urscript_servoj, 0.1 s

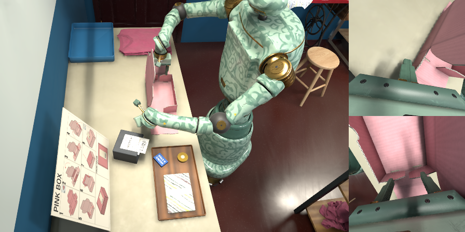R joints 69 39 -76 104 103 -110 15, 459 -173 72, 1 0 -100, 99 -12 1, 71. L joints 58 18 -43 56 104 -91 -29, 594 103 46, 3 -61 -79, -96 -23 14, 0. Torso joints 325. Base. Camera 745 896 1123, -22 -57 -79, -97 24 10
servoj([1.2115, 0.6802, -1.3337, 1.8159, 1.7952, -1.9177, 0.2585]) # right
rq_move(91) # right
servoj([1.0094, 0.3124, -0.7524, 0.9797, 1.8137, -1.5833, -0.5092]) # left
rq_move(255) # left
set_torso([0.325])
set_base([0.000, 0.000, 0.0000])

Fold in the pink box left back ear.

servoj([1.1900, 0.6741, -1.3357, 1.7922, 1.7773, -1.9014, 0.2359]) # right
rq_move(87) # right
servoj([0.9172, 0.3723, -0.7412, 1.1518, 1.7193, -1.4461, -0.3812]) # left
set_torso([0.324])
set_base([0.000, 0.000, 0.0001])
